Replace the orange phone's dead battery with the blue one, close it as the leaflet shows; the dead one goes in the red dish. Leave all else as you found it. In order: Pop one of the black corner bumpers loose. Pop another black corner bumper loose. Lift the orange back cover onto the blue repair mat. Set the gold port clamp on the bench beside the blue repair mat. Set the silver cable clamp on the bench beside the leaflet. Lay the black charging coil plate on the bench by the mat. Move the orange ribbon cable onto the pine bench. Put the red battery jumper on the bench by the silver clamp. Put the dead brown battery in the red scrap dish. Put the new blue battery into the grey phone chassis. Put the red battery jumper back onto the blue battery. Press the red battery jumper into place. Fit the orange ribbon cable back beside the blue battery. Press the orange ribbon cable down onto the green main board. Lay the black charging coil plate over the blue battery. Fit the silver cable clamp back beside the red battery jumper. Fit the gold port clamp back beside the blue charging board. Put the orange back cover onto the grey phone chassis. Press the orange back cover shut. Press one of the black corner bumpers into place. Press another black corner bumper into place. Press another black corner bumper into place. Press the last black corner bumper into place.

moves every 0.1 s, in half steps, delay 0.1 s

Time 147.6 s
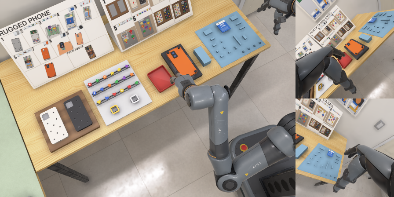C568 R616724422501600500467500594096t517487622i529606624m506607625r482607621e711689418 L534749355501600501533500405096t517513622i529394623m506393625r482393621e571763277

hold
B500500502
B500500508
B500500516
B500500524
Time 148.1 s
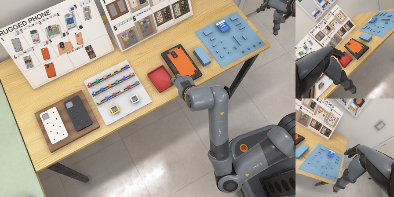C568 R614724421501600500465500594096t517487622i529606624m506607625r482607621e708689419 L533749352501600501535500406096t517513622i529394623m506393625r482393621e571763274

L499500498 B500500532
R499500498 B500500539
R499500498 L501500497 B500500545
B500500551
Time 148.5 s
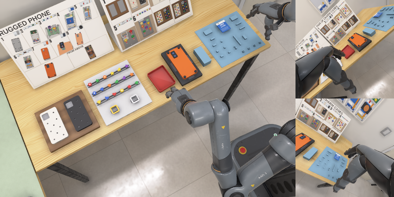C568 R602724413501600500455500589096t517487622i529606624m506607625r482607621e696689422 L530749335501600501545500411096t517513622i529394623m506393625r482393621e576763262

B500500557
L499500498 B500500562
R499500498 B500500567
B500500572
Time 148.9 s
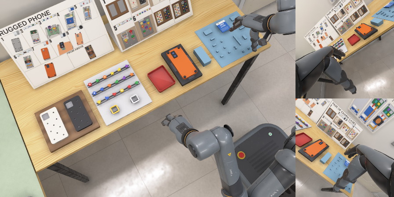C568 R584724397501600500439500579096t517487622i529606624m506607625r482607621e676689423 L528749307500600501561500421096t517513622i529394623m506393625r482393621e588763244

B500500576
L501498497 B500500579
B500500581
R502498499 B500500583
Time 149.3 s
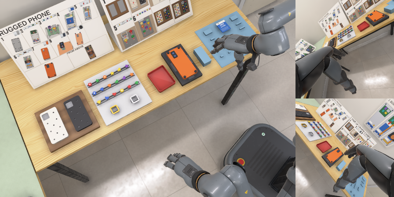C568 R567724372501600500422500563096t517487622i529606624m506607625r482607621e650689419 L534749272500600501578500437096t517513622i529394623m506393625r482393621e606763225

B500500584
B500500584
R500500500 B500500583
B500500582
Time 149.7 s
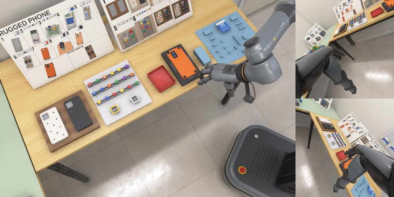C568 R556724342501600500409500541096t517487622i529606624m506607625r482607621e624689408 L549749236500600501591500459096t517513622i529394623m506393625r482393621e631763209

L501500502 B500500580
B500500578
B500500574
B500500570
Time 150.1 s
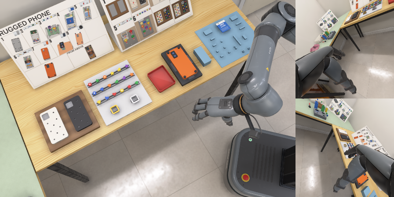C568 R553724312501600501402500518096t517487622i529606624m506607625r482607621e603689393 L570749208500600501598500481096t517513622i529394623m506393625r482393621e657763201

B500500565
B500500560
B500500553
B500500547
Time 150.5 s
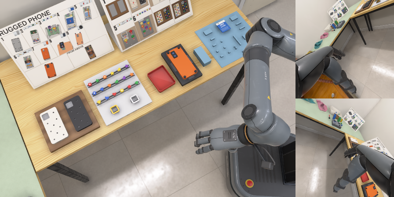C568 R555724289500600501400500500096t517487622i529606624m506607625r482607621e590689377 L592749190500600501600500500096t517513622i529394623m506393625r482393621e678763199

R499500503 B500500540
L498500501 B500500534
R499500503 L497500502 B500500527
B500500519
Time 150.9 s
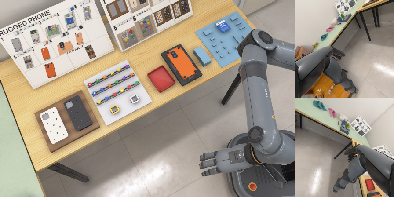C568 R558724276500600501401500489096t517487622i529606624m506607625r482607621e584689367 L605749181499600501599500510096t517513622i529394623m506393625r482393621e690763199

B500500511
R499500503 L499498503 B501500504
B507500500
B517500499
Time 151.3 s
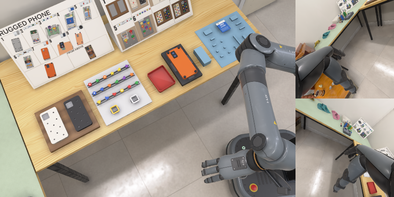C568 R559724274500600501401500487096t517487622i529606624m506607625r482607621e581689366 L607748180499600501599501512096t517513622i529394623m506393625r482393621e691763199

B528500499
B539500500
B548500500
B556500500
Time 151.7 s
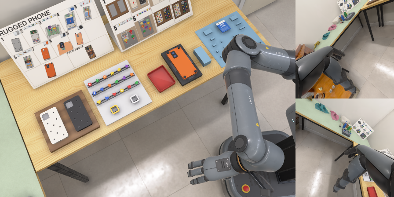C568 R542724272500600501401500487096t517487622i529606624m506607625r482607621e565689364 L591749178499600501599501512096t517513622i529394623m506393625r482393621e675763197

B561500500
B564500500
B565500500
B565500500
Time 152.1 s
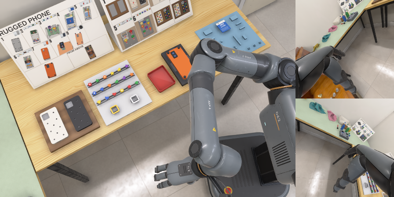C568 R514724268500600501401500487096t517487622i529606624m506607625r482607621e538689360 L563749174500600501599500512096t517513622i529394623m506393625r482393621e648763194

B562500500
B556500501
B549500501
B541500500
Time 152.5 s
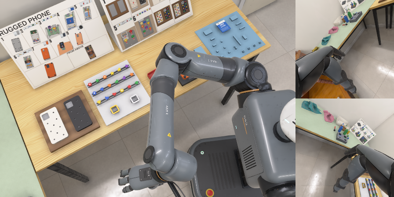C568 R492724265501600501401501487096t517487622i529606623m506607625r482607621e518689358 L541749172500600501599500512096t517513622i529394623m506393625r482393621e628763191

B531500500
B520500500
hold
B501500496
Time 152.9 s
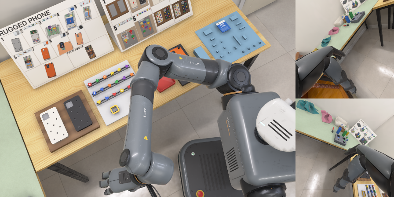C568 R479724264501600501401501487096t517487622i529606623m506607625r482607621e504689356 L528749170500600501599500512096t517513622i529394623m506393625r482393621e613762189

B499500488
R501498502 B500500477
R495502503 L494502502 B500500467
B500500458
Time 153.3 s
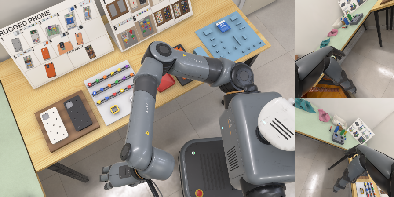C568 R479724269500600501400500491096t517487622i529606623m506607625r482607621e506689359 L524749173499600501600501508096t517513622i529394623m506393625r482393621e610763189

L499498503 B500500450
R502498503 B500500444
B500500438
L497500502 B500500432
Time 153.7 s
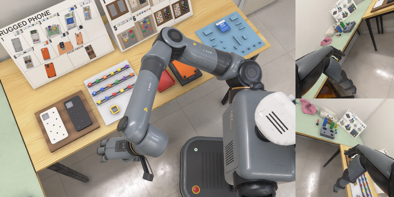C568 R475724292500600501400500509096t517487622i529606623m506607625r482607621e518689376 L501749189500600501599500490096t517513622i529394623m506393625r482393621e588762189

B500500426
B500500423
B500500421
B500500419
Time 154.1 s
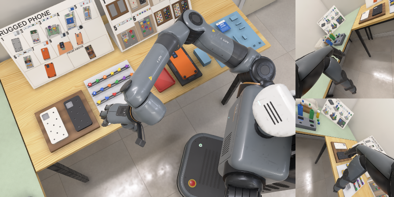C568 R475724317501600500404500529096t517487622i529606623m506607625r482607621e532689389 L480749212500600501596500470096t517513622i529394623m506393625r482393621e568762193

B500500418
B500500419
B500500422
B500500426
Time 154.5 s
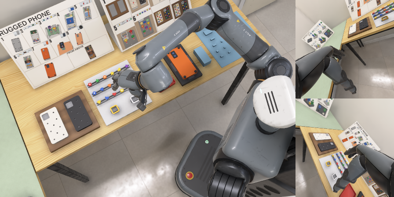C568 R483724351501600500416500554096t517487622i529606623m506607625r482607621e561689406 L460749248500600501584500446096t517513622i529394623m506393625r482393621e537762208

B500500430
B500500435
B500500441
B500500449
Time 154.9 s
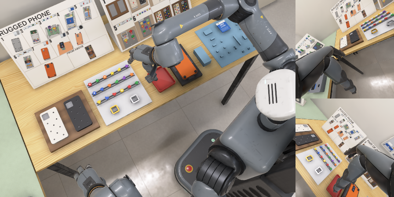C568 R495724373501600500428500570096t517487622i529606623m506607625r482607621e582689412 L452749277500600501571500430096t517513622i529394623m506393625r482393621e519762222

L501500497 B500500457
B500500466
L501500497 B500500475
R499500498 B500500484
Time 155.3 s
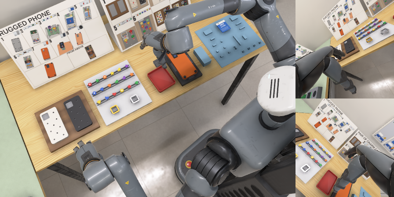C568 R504724384501600500436500577096t517487622i529606623m506607625r482607621e594689413 L450749293500600501563500422096t517513622i529394623m506393625r482393621e511762232

R498500497 L501500497
hold
hold
hold
